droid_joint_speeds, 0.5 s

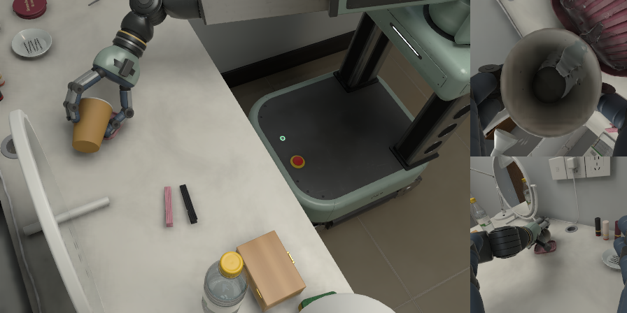R joints 35 85 51 86 -81 7, 604 -261 995, 69 72 -8, 70 -69 -19, 126, tips 0 -75 146, 12 74 147, -12 74 147. L joints -24 78 215 -64 -59 46, 791 45 809, 71 53 -47, -68 32 -66, 55, tips 0 39 145, 12 -34 147, -12 -33 146. Torso joints 546. Camera 844 599 1566, -30 -42 -85, -89 45 9

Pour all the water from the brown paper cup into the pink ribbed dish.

[0.00, 0.00, 0.000, 0.00, 0.00, 0.00, 0.00, 0.000, 0.000, 0.000, 0.000, 0.000, 0.000, 0.000, 0.000, 0.000, -0.03, -0.06, -0.007, -0.24, 0.04, 0.10, 0.69, 0.000, -0.007, 0.001, 0.000, 0.006, -0.002, 0.000, 0.006, 0.001, 0.000]
